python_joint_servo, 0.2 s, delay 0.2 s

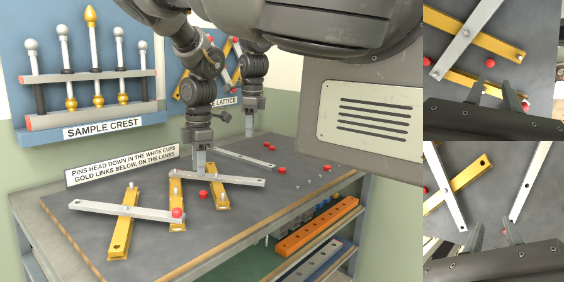R joints 102 33 -117 100 -67 6 -55, 530 -262 161, 0 0 -100, 52 -85 0, 38. L joints 100 -8 -126 84 -53 13 -115, 505 -12 112, -1 0 -100, -88 47 0, 35. Torso joints 874. Camera -56 524 433, 66 -69 -30, -72 -70 1
right.servo_j([1.772, 0.568, -2.049, 1.751, -1.175, 0.101, -0.956])
right.gripper.move(0.038)
left.servo_j([1.738, -0.144, -2.197, 1.470, -0.933, 0.231, -2.001])
left.gripper.move(0.035)
torso.move(0.874)

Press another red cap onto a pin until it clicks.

right.servo_j([1.769, 0.563, -2.051, 1.748, -1.175, 0.098, -0.955])
left.servo_j([1.648, -0.187, -2.159, 1.352, -0.991, 0.196, -1.980])
torso.move(0.876)
